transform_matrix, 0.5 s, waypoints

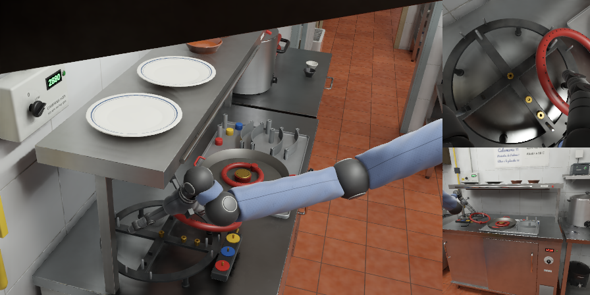R 999 -378 129, 30 -45 -84, -86 -51 -3, 152, tips 0 -124 152, 15 91 178, -15 105 170. Base. Camera 959 775 1070, -8 -86 -51, -100 6 5
matrix: 0.413 -0.861 0.296 0.999 -0.734 -0.507 -0.452 -0.378 0.540 -0.031 -0.841 0.129; gripper: 0.152; thumb: 0.000 -0.124 0.152; index: 0.015 0.091 0.178; middle: -0.015 0.105 0.170
base: 0.000 0.000 0.000

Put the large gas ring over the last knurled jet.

matrix: 0.396 -0.918 0.005 1.013 -0.908 -0.392 -0.151 -0.389 0.140 0.056 -0.989 0.091; thumb: 0.000 -0.125 0.152; index: 0.015 0.092 0.177
base: 0.000 0.000 -0.001
